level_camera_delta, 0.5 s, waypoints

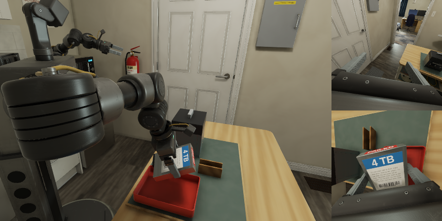R 45 382 495, 35 91 21, -1 23 -97, 102. L -304 95 1266, 95 29 14, 10 16 -98, 110. Camera 1354, 1 38 93, 100 -3 0

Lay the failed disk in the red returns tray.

R493533474488517539488 L500500500500500500500
